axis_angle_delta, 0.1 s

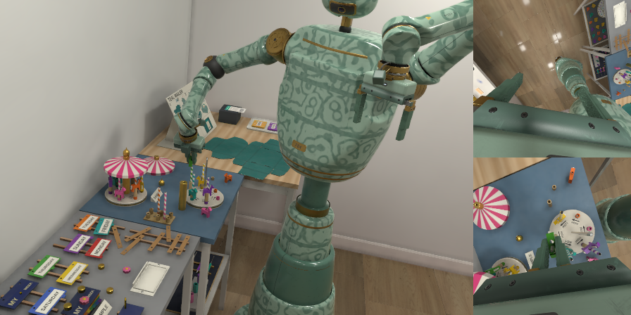R 263 -417 165, -32 -19 -93, -51 86 0, 13. L 299 350 593, 0 0 -100, 0 -100 0, 110. Base. Camera 1250 880 948, -62 -66 -42, -76 65 11

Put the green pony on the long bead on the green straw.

right position: -0.1 -0.1 -0.9; rotation: -0.35 0.92 -0.17 0.1; gripper: 0.9
left position: 0.0 0.0 0.0
base: 0.0 0.0 0.0
